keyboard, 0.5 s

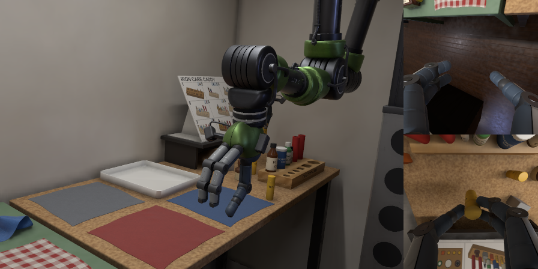R 294 234 1549, 0 100 -1, -53 0 -85, 16, tips 0 -16 145, 12 17 147, -12 17 146. L 47 224 572, -32 86 -40, 54 52 67, 60, tips 0 39 145, 12 -38 146, -12 -38 146. Base. Camera 1226, 1 19 98, 100 -6 0

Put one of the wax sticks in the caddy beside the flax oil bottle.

R> a5 r18 s74 q1 x15
